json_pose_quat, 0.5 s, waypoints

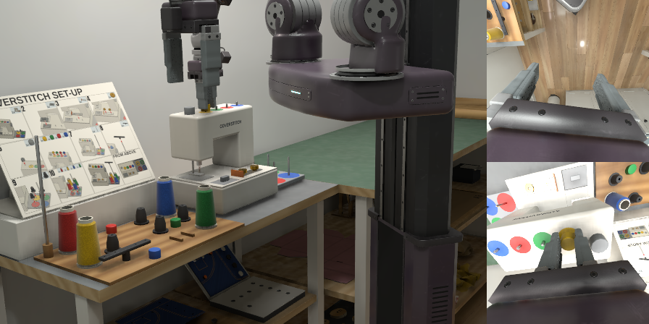R 200 -519 288, -1 1 -100, 80 60 0, 25. L 374 181 433, 0 0 -100, -40 92 0, 94. Base. Camera 582 1254 537, -26 -94 -23, -96 27 -3
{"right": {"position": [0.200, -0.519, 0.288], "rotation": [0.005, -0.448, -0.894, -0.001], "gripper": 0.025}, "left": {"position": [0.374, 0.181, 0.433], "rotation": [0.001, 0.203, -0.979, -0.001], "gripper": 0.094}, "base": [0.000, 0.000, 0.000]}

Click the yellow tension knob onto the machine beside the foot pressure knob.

{"right": {"position": [0.199, -0.518, 0.276], "rotation": [-0.002, -0.449, -0.894, 0.001], "gripper": 0.000}, "left": {"position": [0.373, 0.182, 0.433]}}
